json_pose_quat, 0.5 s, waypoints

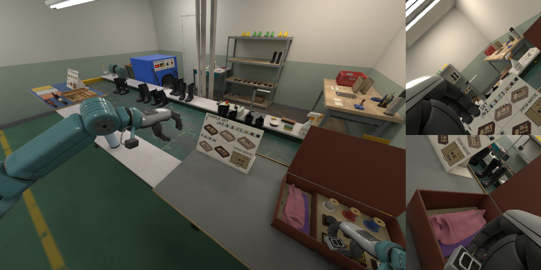R 254 -475 151, 0 0 -100, 100 -7 0, 30, tips 15 26 124, 20 71 125, 4 72 126. L 500 109 454, 31 -28 -91, -66 62 -42, 41, tips 15 -19 124, 21 -75 125, 4 -75 125. Base. Head 0 37. Camera 103 0 744, 80 0 -60, 0 -100 0
{"right": {"position": [0.254, -0.475, 0.151], "rotation": [0.002, 0.733, 0.681, 0.001], "gripper": 0.030, "thumb": [0.015, 0.026, 0.124], "index": [0.020, 0.071, 0.125], "middle": [0.004, 0.072, 0.126]}, "left": {"position": [0.500, 0.109, 0.454], "rotation": [0.089, -0.390, 0.895, -0.196], "gripper": 0.041, "thumb": [0.015, -0.019, 0.124], "index": [0.021, -0.075, 0.125], "middle": [0.004, -0.075, 0.125]}, "base": [0.000, 0.000, 0.000], "head": [0.001, 0.649]}

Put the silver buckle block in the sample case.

{"right": {"position": [0.282, -0.526, 0.143], "rotation": [0.003, 0.849, 0.529, -0.001], "gripper": 0.016, "thumb": [0.017, 0.039, 0.120], "index": [0.020, 0.061, 0.123], "middle": [0.004, 0.068, 0.125]}, "left": {"gripper": 0.042, "thumb": [0.016, -0.019, 0.124]}, "head": [0.003, 0.648]}
